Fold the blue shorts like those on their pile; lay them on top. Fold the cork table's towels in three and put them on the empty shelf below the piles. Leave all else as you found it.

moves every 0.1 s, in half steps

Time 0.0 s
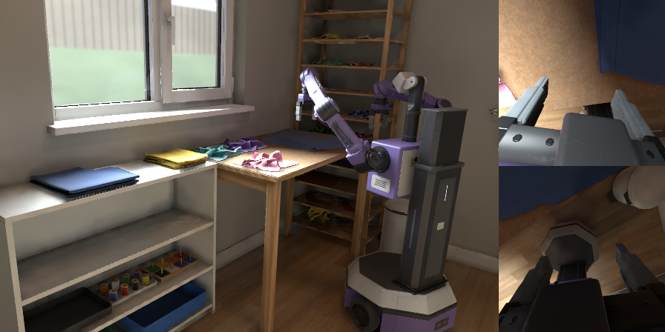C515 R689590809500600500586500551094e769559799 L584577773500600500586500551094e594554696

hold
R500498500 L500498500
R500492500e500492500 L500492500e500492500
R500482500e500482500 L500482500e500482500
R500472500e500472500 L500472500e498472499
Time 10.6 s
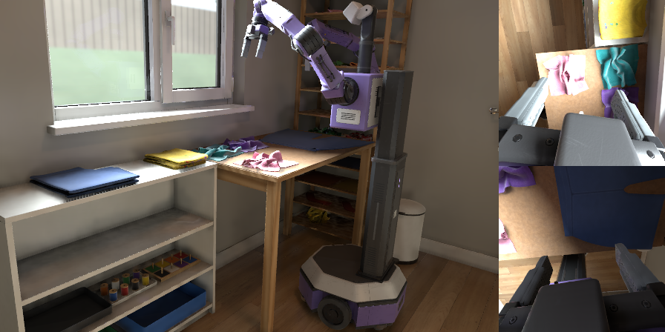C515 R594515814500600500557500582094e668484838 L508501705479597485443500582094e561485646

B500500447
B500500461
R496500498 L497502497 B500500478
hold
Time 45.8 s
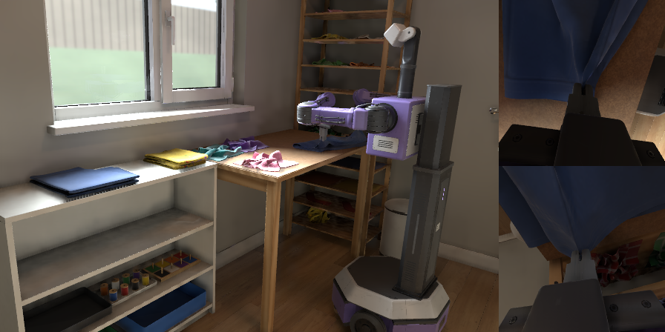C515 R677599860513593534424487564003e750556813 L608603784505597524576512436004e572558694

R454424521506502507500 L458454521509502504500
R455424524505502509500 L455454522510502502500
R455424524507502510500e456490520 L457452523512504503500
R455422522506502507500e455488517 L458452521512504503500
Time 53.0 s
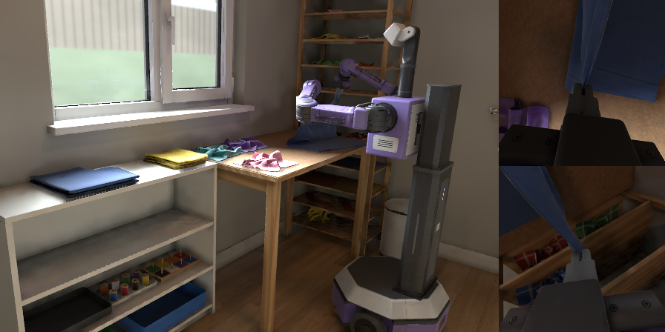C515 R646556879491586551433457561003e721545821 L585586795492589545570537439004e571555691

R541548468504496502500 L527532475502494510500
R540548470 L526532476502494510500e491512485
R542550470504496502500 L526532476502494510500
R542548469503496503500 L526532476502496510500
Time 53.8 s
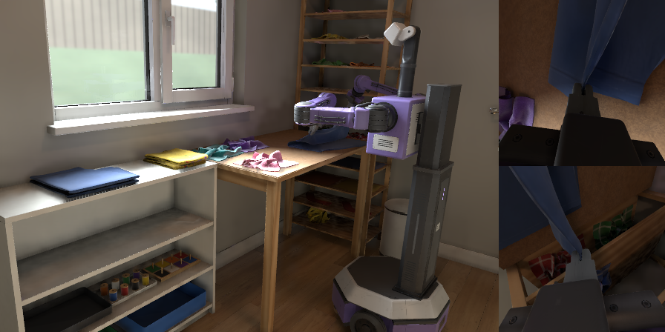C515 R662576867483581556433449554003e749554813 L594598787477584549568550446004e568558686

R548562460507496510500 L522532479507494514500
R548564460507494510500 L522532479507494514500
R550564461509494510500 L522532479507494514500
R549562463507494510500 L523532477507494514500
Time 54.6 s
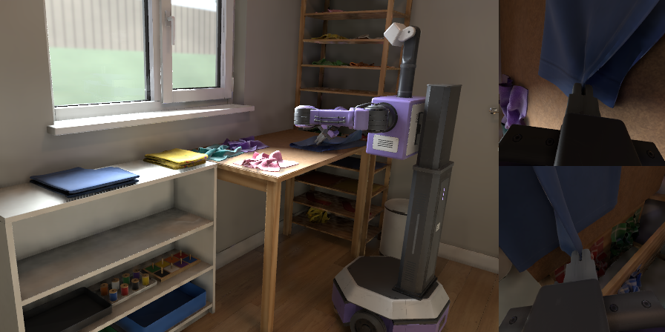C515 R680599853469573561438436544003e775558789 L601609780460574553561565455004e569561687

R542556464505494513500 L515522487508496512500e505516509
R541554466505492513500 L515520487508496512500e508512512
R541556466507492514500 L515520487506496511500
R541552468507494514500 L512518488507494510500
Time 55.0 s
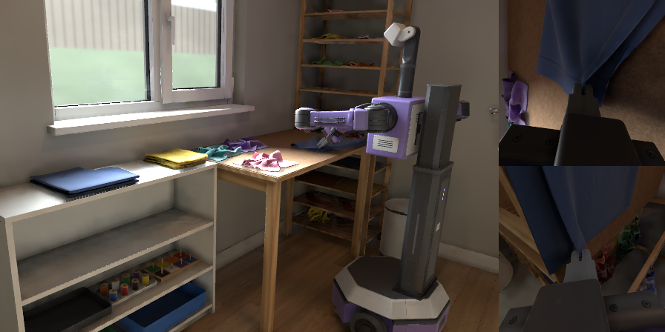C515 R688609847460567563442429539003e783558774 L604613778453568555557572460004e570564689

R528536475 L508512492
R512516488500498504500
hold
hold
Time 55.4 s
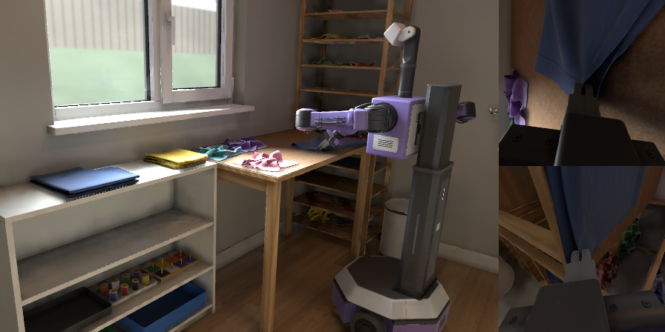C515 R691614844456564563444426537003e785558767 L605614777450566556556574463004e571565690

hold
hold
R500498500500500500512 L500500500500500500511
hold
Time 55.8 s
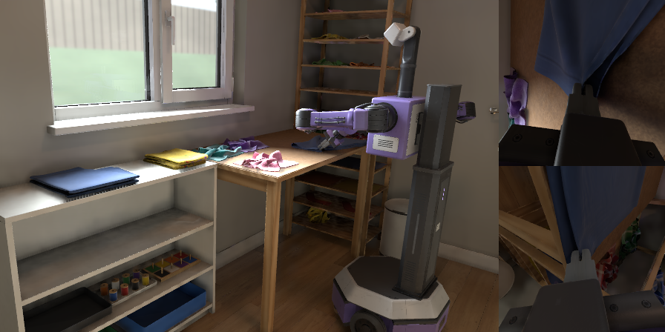C515 R691614844456564563444426537003e785558767 L605614777450566556556574463012e571565690

hold
hold
hold
R500500500
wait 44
R500500500500500500509 L501500498500500500509
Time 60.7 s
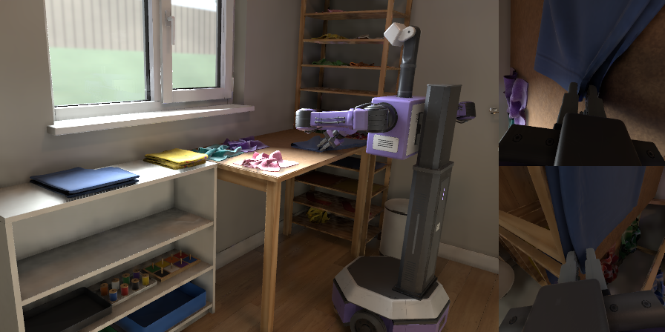C515 R691614844456564563444426537015e785558767 L605614777450566556556574463015e571565691

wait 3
L500500500
hold
R501498498498500499500
R503492497491500496500 L504494495497500497500
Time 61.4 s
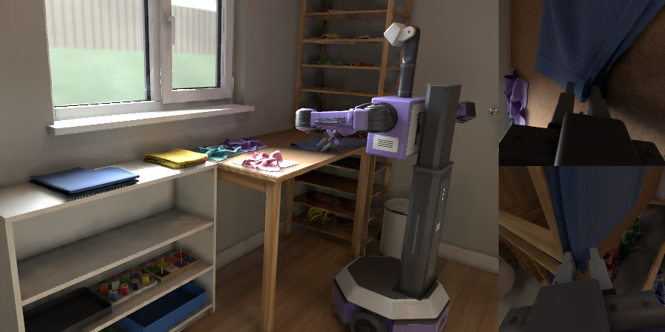C515 R692614844456565562444426538024e785558767 L605614777450566556556574463023e571565691

R507484494480498491500 L509486491494502493500
R510478493474498489500 L510480487491502490500
R509478491473498488500 L511478485490502489500
R507478490473498488500 L510478487490500489500
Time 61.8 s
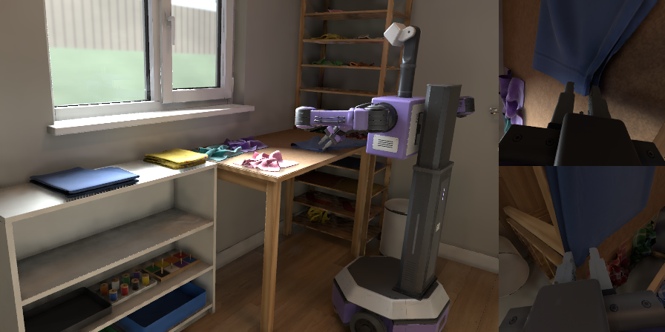C515 R693610843461577551439437548024e784551770 L607611774455572553560568458024e570563689

R506476492473498488511 L510476487490500489511e494488493
R497464492473506486500 L500470489488496482500e492486488
R485454494475514482509 L489458491487490475510e488480482
R477444497478520481500e468482571 L480450491485486469500e490474478
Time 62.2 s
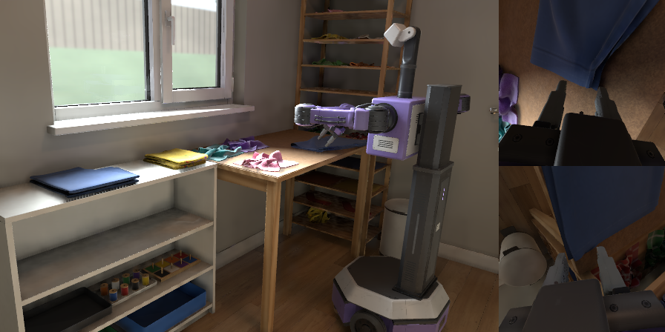C515 R692603841471588539436452560044e781549776 L607604772463581546570557456044e569559687

R477444498478522481510 L478450490484486467510
R477444498477522483500 L480448491486488468500
R479448497479520484500 L483450490487488470500
R486464498488514488500 L487466494492492479500
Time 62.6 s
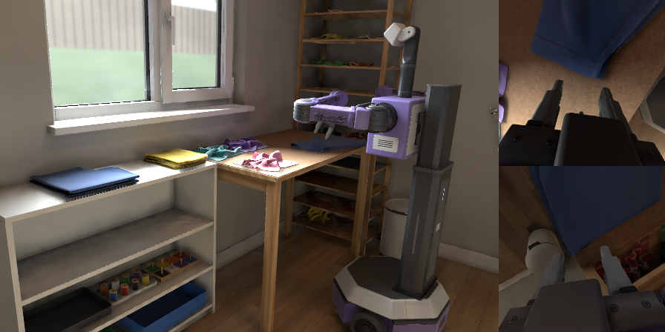C515 R688593841485595529441468574054e774547790 L603595771477591536583537458054e567554683

hold
R498496499499502497500
hold
hold
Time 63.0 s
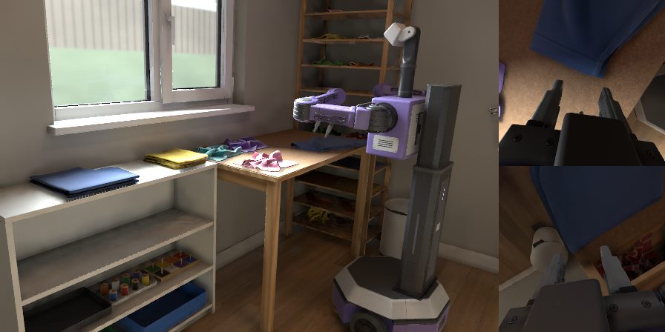C515 R688591841488595528441470575054e772548793 L603594770479591535584535458054e567553683

R470502478499502502496 L485504515497496492503e502512505
R440504454497504501500 L469508530494494484500e504522511
R417504435497504501500e452528560 L457512542494492480500e506526516
R414504433497504501500 L456512546494494480500e505520518
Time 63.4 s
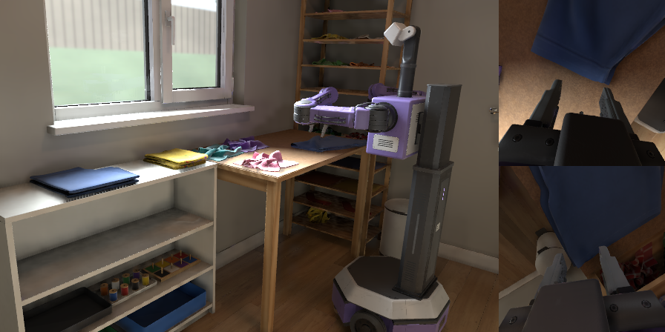C515 R677592832488595527443471577050e767550799 L597596776487594531588525461057e568556684

R414504433497504501500 L458514545495494478500e508518521
R415502434497506503500 L458508545495492478500e511514525
R415502434e411534563 L458510545496492479500e512516527
R415502434497506503500e405526556 L456512544496492481500e516516527
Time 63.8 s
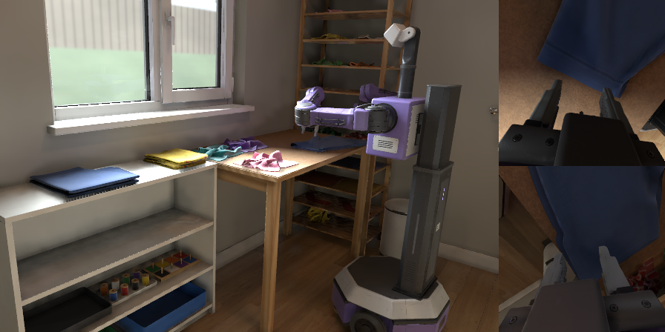C515 R661593820487596526446471579050e752558812 L589598784499596527593511464057e570559689

R416504432 L457512542496492481500e518512532
R416504432497506501500 L457512542494492480500e523510537
R416504432497504501500 L458510545495492478500
R415502434497506503500 L457510547496492479500
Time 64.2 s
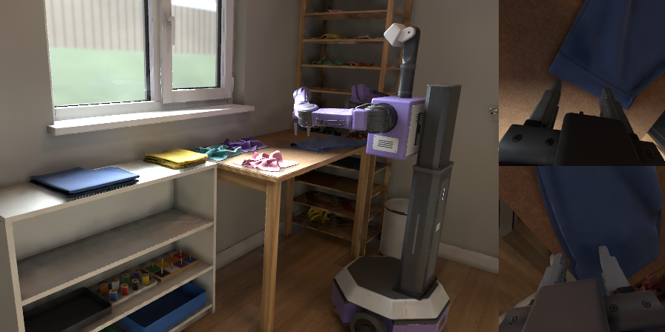C515 R646593807488596525449472581050e732562820 L581600793512597523595496469057e574561696

R415502434497504503500 L456510546496492481500
R415502434497506503500 L460510541495492482500
R415502434e388496501 L474510530497494488500
R419506436497504503500e392498492 L490512517
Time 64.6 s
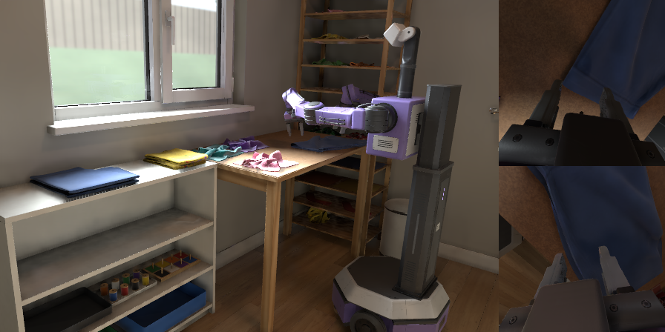C515 R630594795488596524452473583050e710561822 L575602799521595521595485473057e582560706

R431516443497504503500e410508486 L501512507
R444528453497504501500e431514487 L505512504e504512502
R452536461499504502500e441522485 L504512506
R455540463499504502500 L504514506
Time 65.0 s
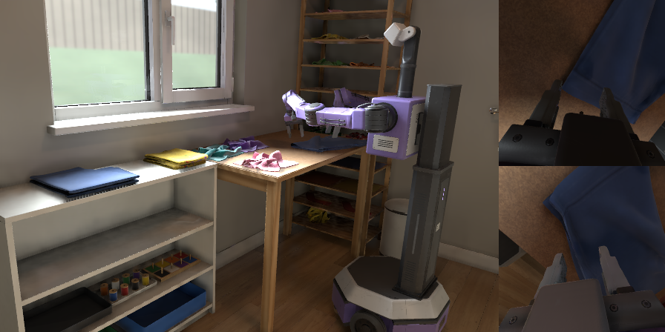C515 R619599786488597523454474585050e695562819 L576605801521595521595485473057e583561708

R455538463499504502500 L502512505
R455540463499504502500 L503514503
R455538463500504500500 L504514506
R456536465e451524476 L504512506
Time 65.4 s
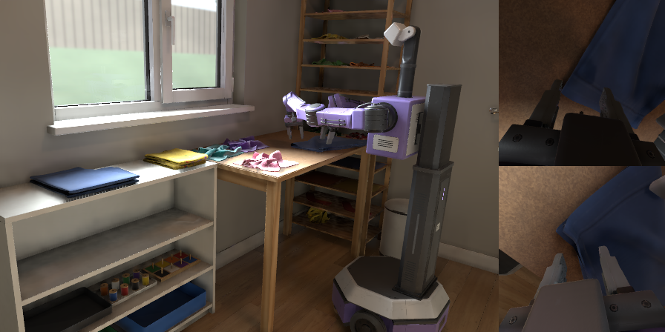C515 R611606779489597523457474586050e686565816 L576607802521595521595485473057e585562708

R471524476 L503508503
hold
hold
hold
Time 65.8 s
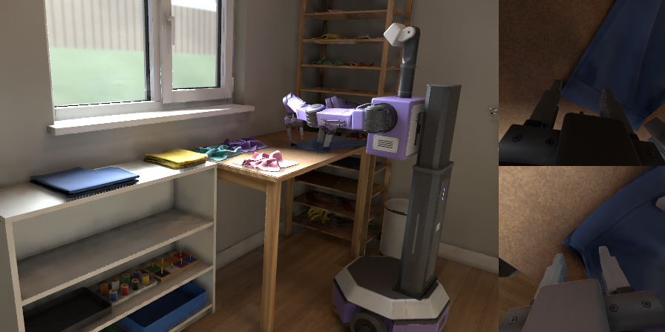C515 R608609777489597523457474586050e681568813 L576608802521595521595485473057e585562709

hold
R499516502 L500516504
R497532501 L503530508
R497542501 L507542510
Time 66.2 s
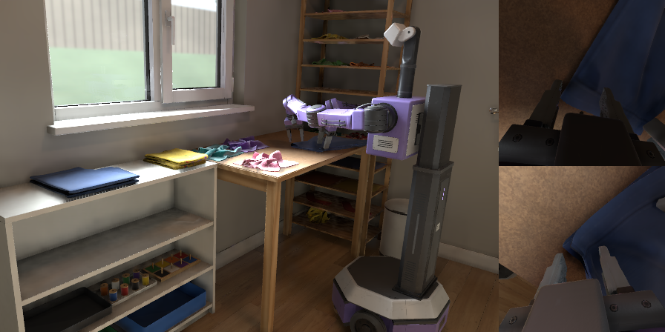C515 R608612777489597523457474586050e682569813 L577611803521595521595485473057e586563710

R497540501e504532495 L507540510
R500530500 L504530506
R500520500 L502518501
R500512500 L502512501
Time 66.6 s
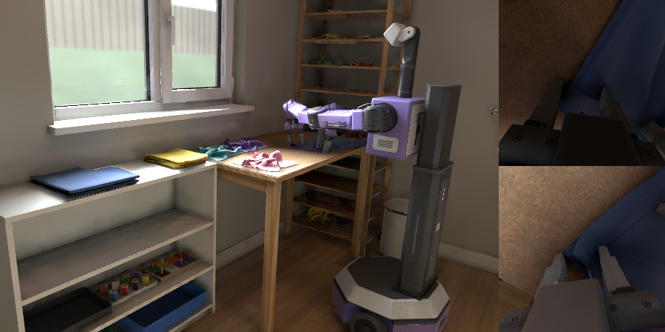C515 R608617777489597523457474586050e682574812 L578617804521595521595485473057e588565711

R500512500502502501495 L500510500500500500493
R498512504505502502500 L502508501
R497510507509502504494 L503504499499502497492
R495510511511500505500 L505502498500502496500
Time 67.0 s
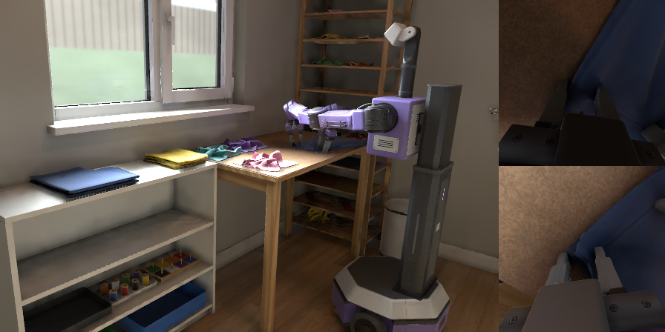C515 R608617777487596526457471586039e682574812 L578617803522595521595484473042e588566711

R494510513513500506492 L506502501500502496494
R491510516515500506500 L506502501498500495500
R492510514515500506494 L506502501498500495493
R491510516515502506500 L506502501
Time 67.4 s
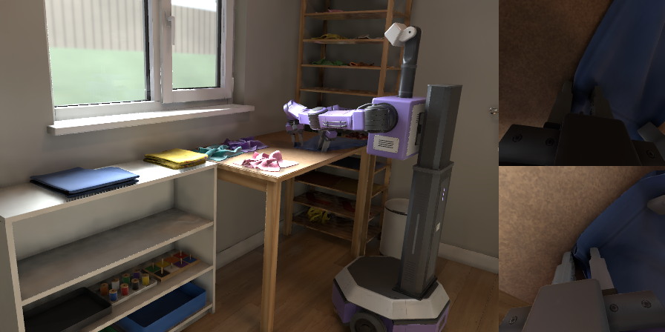C515 R608617778484593533458463583026e682573812 L580617803525595521594481472029e588566711

R492508514515502506495e499510497 L506504501499502497494
Re501512498 L504504500499502497500
R492508512505500502495 L504504500499502497494
R492508514 L504502500
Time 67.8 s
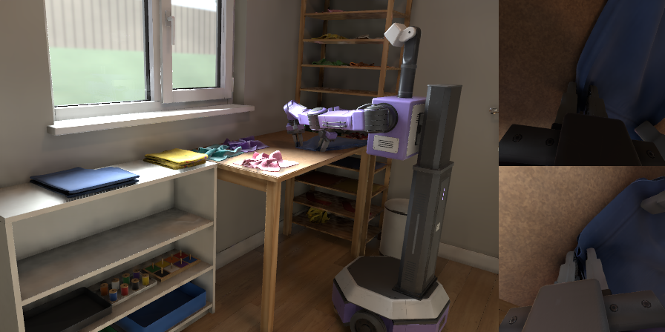C515 R607617779482591537459459582017e682574812 L581617803526594520594480471017e588566711

R493506510502500501495 L507502499500500500494
R493506510 L507502499
R494504508502502501494 L505502498500500500494
R494502508502502501494 L504502500498500499494
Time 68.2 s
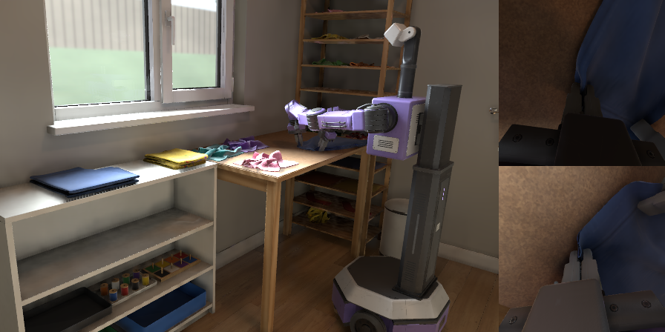C515 R606618781482591538460458581007e682574812 L582617802526595520594481472007e586567709

R495502507 L504502500
hold
L502500501
R499502502499500502490
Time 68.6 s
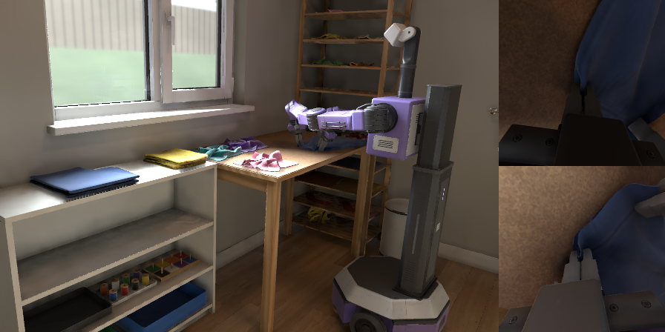C515 R606618781482591538460458581006e682574812 L583617802526595520594480472007e586567710

hold
hold
hold
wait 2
R492496492 L492496492503498503500
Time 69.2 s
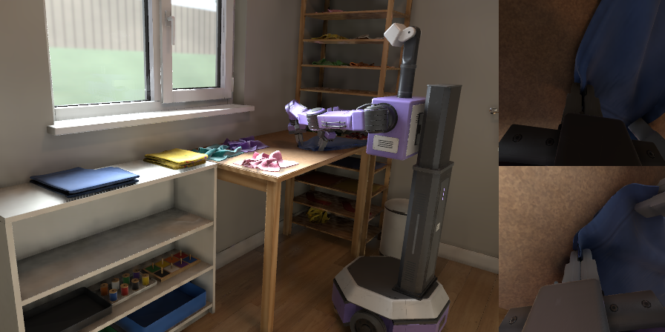C515 R606617782481590538460457581005e682574812 L583617802526595520594480472007e586567710

R487490485 L487490485504498506500e472508470
R481484478 L481486478505498509500
R480482476 L480484476505496509500
R474486469e463490479 L475486467506496507500
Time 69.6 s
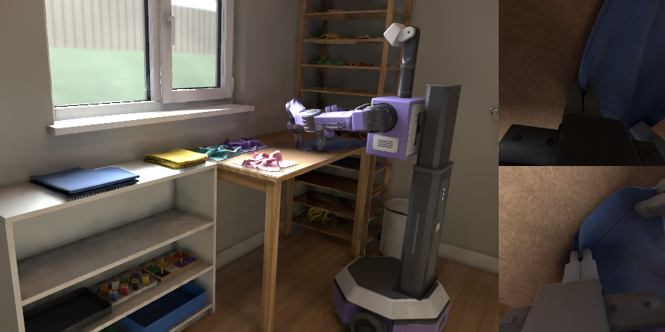C515 R603615778482591538460458581005e678572811 L580614798520595523595487473007e581567704

R469490462502502501500e457492474 L470488460505496504500
R465492456502504501500e449492467 L465494456504496502500
R464492453e450490465 L463494455504494502500
R463490455502504501500e453490464 L465494456503494503500
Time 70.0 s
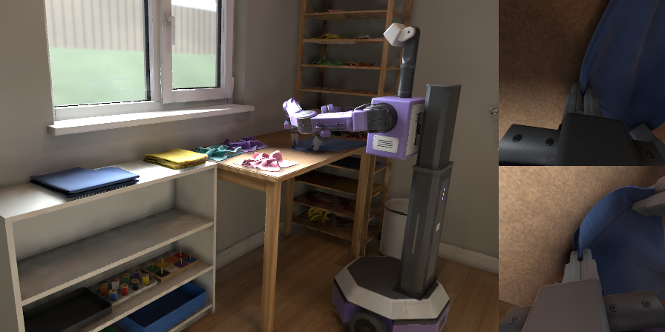C515 R596613770482590539462457582005e670570805 L573613790517595527596489476007e573568694

R463492455 L465492456503496503500
R464492453501504503500 L465492456503496503500
R463492455501504503500 L463494455504496502500e477506453
R465492456 L463494455504494502500e480508452
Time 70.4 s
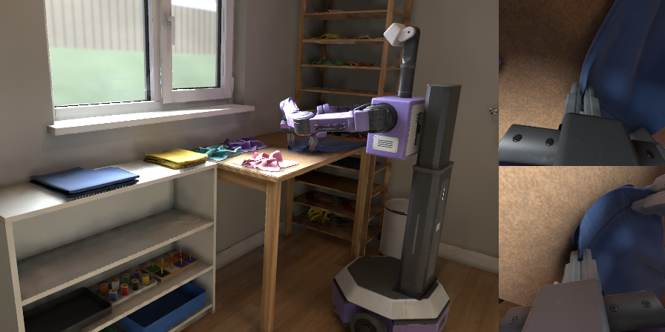C515 R590612762483590541464456582005e661568798 L567612782514594529597492478007e568568684

R465494456502504501500 L465494456504494502500
R466492454e464496453 L465492456503494503500
R464492453501504503500 L465492456503496503500
R466492454501504503500 L465492456503496503500
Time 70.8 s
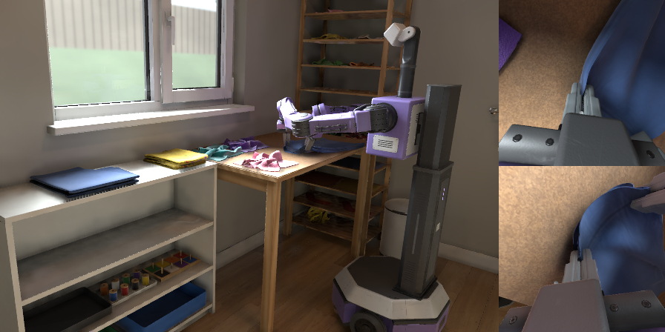C515 R583611753484589542466455583005e654566789 L560610774512594532598494482007e565569675

R466492459 L466494459504496502500
R477496472 L478496471
L489498486500498500500
hold
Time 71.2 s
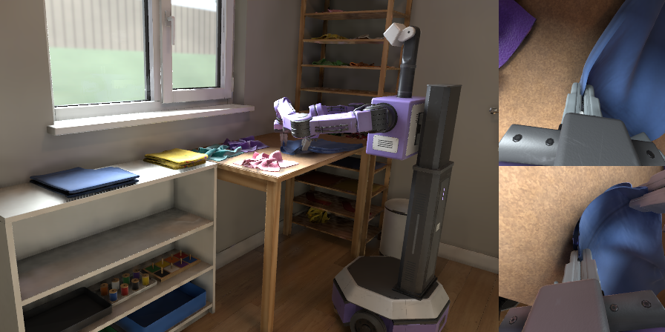C515 R579610749484589542467455583005e650565782 L556610769510594533598495483007e564568669

hold
hold
hold
R501498498
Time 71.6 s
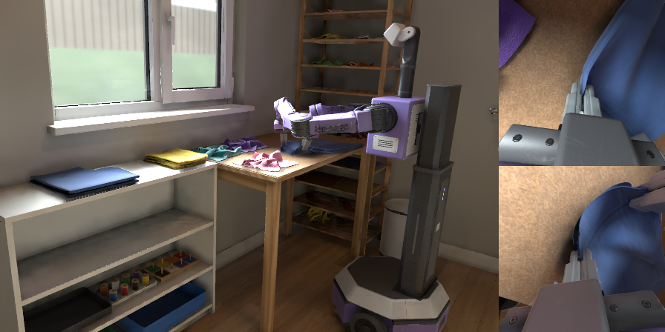C515 R579610749484589542467455583005e650565783 L556610769510594533598495483007e564568669

hold
R502496501500502500500 L504496502
R511486514500504504500e510498517 L512486512500494500500e502500510
R521472527499508508500e520490535 L522472525500490500500e504492521
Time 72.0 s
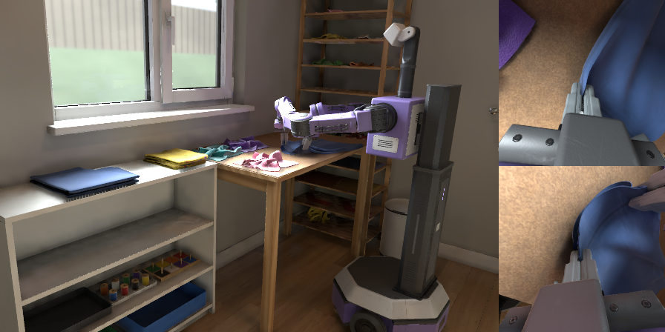C515 R580609750483589542469454583005e651564783 L557608770510594533599495485007e564568669

R529462537497510512500e527482547 L528464535501486503500e504486530
R532460541497512512500e529474548 L531460538501486503500
R533460539498512510500e532472547 L532462536500486500500
R531460538500512511500e530472542 L530460535500486500500
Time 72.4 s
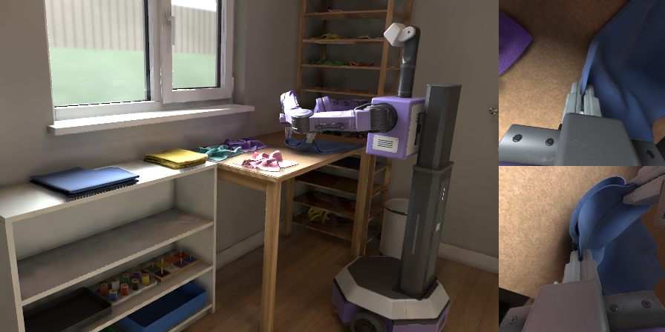C515 R586601757479588542478454586005e656561793 L563601777506594534600495494007e565565675

R531460538500512511500e532476541 L529462537500486500500
R532460541500512511500 L529460537502486501500
R532458541497512512500 L531458538503486499500
R533456539497512512500 L531458538503484497500
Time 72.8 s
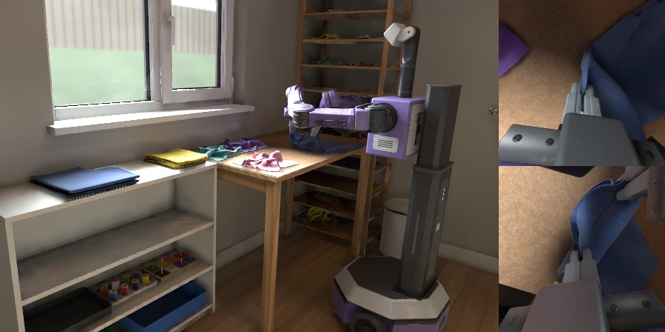C515 R592594765475587542488454588005e663556800 L568594784503594535600495503007e567560682

R533456539494514513500e541478536 L531456538502484495500
R533456539496514514500e544478535 L533454539502484495500
R532456541496514514500e544482533 L533454539502484496500
R532454541497512512500e547478532 L530454540503484497500
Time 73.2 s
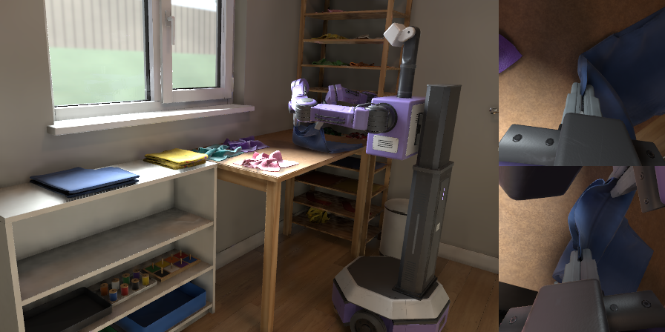C515 R598585772471586542500456590005e671552807 L574586792502593536599492513007e570554689

R532454541495512511500e548482530 L531454538504484495500
R533456539496514514500 L531456538504484495500
R533458539494514513500 L533456539502484496500
R533462539494514513500 L533460539500484496500e534474541
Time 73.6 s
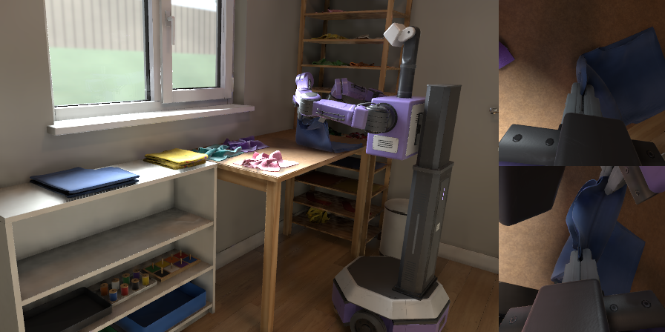C515 R604577780468585542510459591005e680548813 L580577799501593538597489523007e575549696

R532462541493514510500 L535462540500484496500e538476548
R532466541493514510500 L532464541500484496500e541476545
R532464541492514512500 L532464541499484497500e547472543
R533464539492514512500 L530464540499482497500e551472542
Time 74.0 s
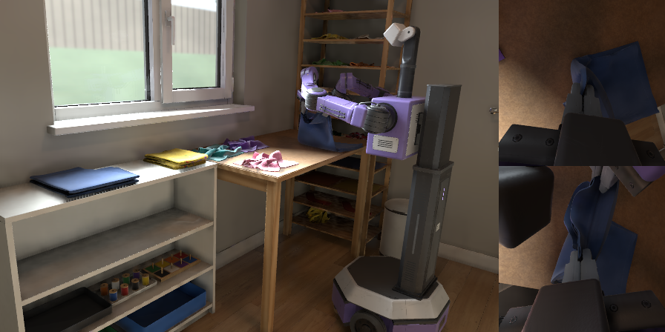C515 R610571787465584541521465591005e690547817 L586571807500593537593487533007e582544705

R533464539492514512500 L533464539501482498500e553472543
R529466537493514510500 L531466538501484498500e556474540
R520478524 L522478525501490498500
R510490511
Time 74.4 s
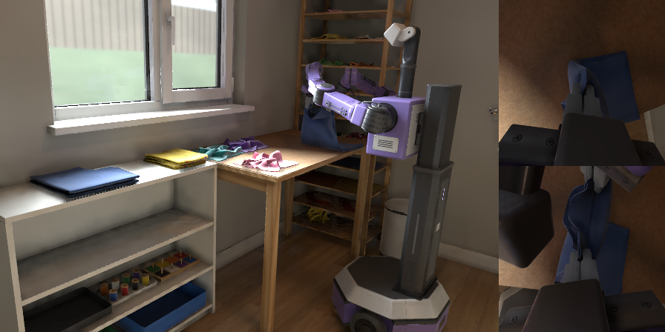C515 R615565793463584540529470591005e698546819 L591566813498593536590486541007e592539712

L499496502
R498500499500502500500
hold
hold
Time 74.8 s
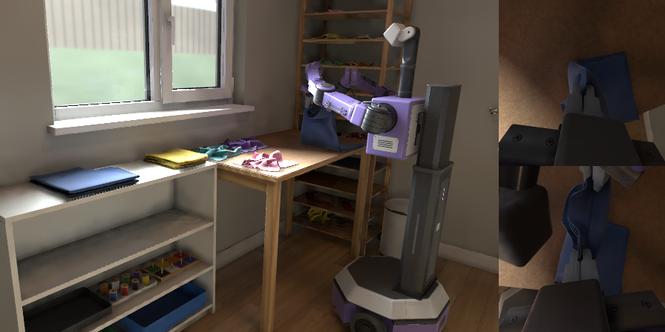C515 R615565793463584541530469590005e699545819 L591565813498593536590485541007e593539712

hold
hold
hold
R499500497 L498500499
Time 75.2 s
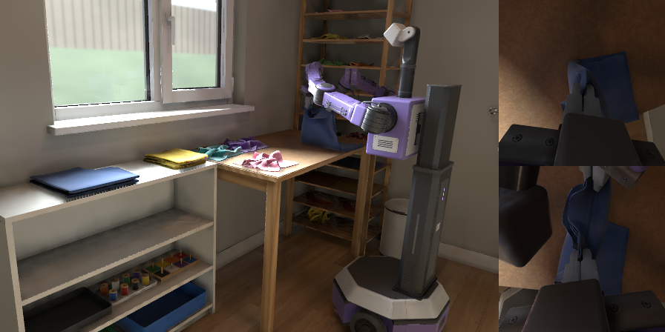C515 R615565793463584541530469590005e699545819 L591565813498593537590485541007e593539712

L499500497500498500500 B500500498
R497500497 L497500497 B500500496
R496498498500498500500 L495498496 B500500494
R495498496 L493498495 B500500493
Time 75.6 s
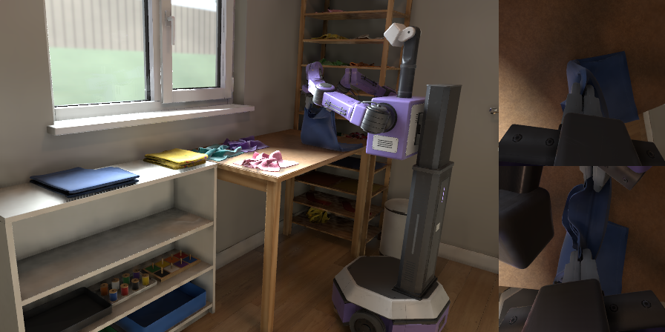C515 R616565794463584541530469590005e699545819 L592565813498593536590485541007e592539713

R492498494499498502500 L490498493502498501500 B500500491
R489500491499498502500 L487500490500496500500 B500500489
R487500490500496500500 L483500488500496500500 B500500487
R485500489500496500500e480506496 L482500486500494500500 B500500486
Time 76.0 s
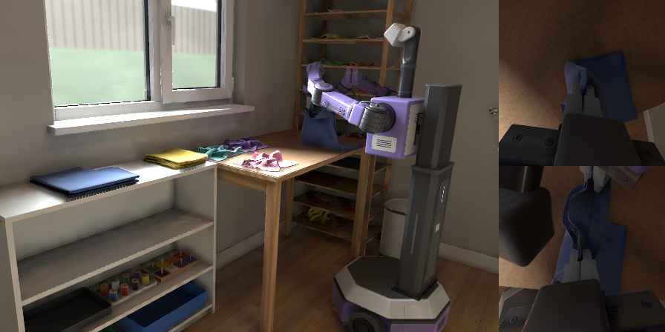C515 R617565795464584541531469590005e702545818 L593566815499593536591486540007e591539714

R483500488500496500500 L479498484500494500500 B500500484
R479500484500494500500 L476498481500494500500 B500500483
R477498483500494500500 L470498478500494500500 B500500481
R473500482499492502500 L467500475500492500500e470508480 B500500480
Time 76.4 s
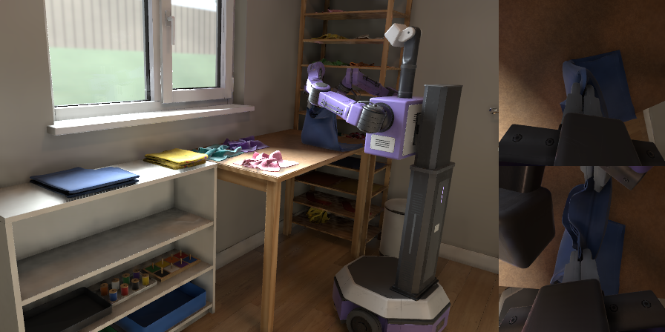C515 R618565796465584542533469589005e704546817 L595565816499593536591486539007e588539716

R471500481499492502500 L464500473500492500500e469506477 B500500479
R470500478500492500500 L462500472500490500500e467504475 B500500479
R469498477500492500500 L460500471500490500500 B500500478
R465498476500492500500e466508494 L459498469500490500500 B500500477
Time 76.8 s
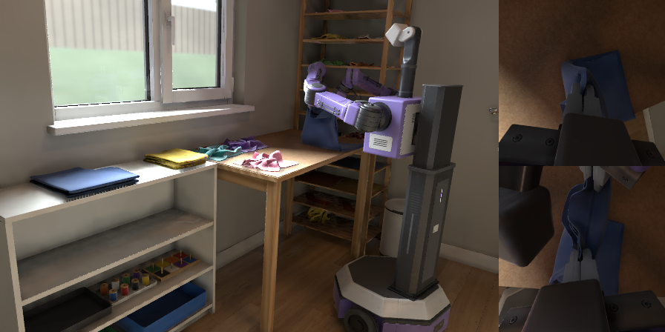C515 R619565796465584542533469589005e706546815 L596566817499593536591486538007e583540717

R465498476499490502500 L459498469500490500500 B500500476
R465500476500490500500 L457500468500490500500 B500500475
R463500475500490500500 L456500467500490500500e466504468 B500500475
R461500474500490500500 L454498464500490500500e466506468 B500500475
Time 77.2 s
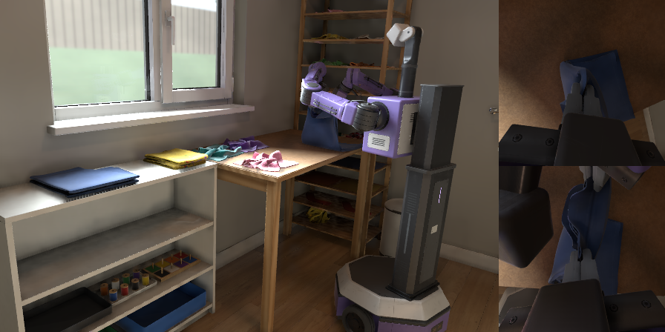C515 R620565797465584542534469589005e708547812 L597566817500593537592486537007e579539719

R460500471499490502500 L453498464500488500500e465506465 B500500475
R460500471499490502500 L451500463500488500500 B500500475
R460500471500490500500 L453500464500488500500 B500500475
R459500473500488500500e461510489 L453500464500490500500 B500500475
